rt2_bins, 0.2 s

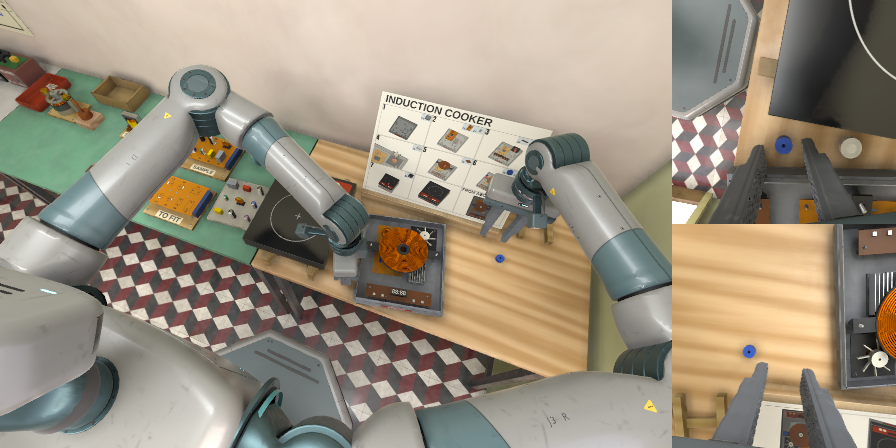R 610 -418 128, 0 0 -100, -1 100 0, 35. L 421 -127 39, 0 0 -100, 92 39 0, 39. Base. Camera 146 -251 828, 43 22 -87, 40 -92 -3

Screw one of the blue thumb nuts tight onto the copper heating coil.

0 128 128 128 128 128 128 185 128 128 125 128 128 128 178 128 128 128
